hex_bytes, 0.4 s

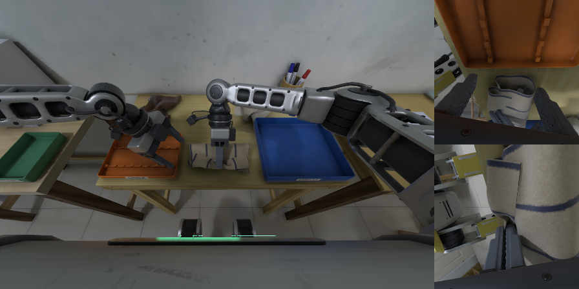R 7 406 201, -1 78 -63, 1 63 78, 2. L -130 382 230, 44 90 -3, 23 -9 97, 80. Base. Head 0 56. Camera 442, 0 83 56, 100 0 0

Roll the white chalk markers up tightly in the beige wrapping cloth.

800800800800800800FFF82D8847FC79B6DF52D45D800800800800800
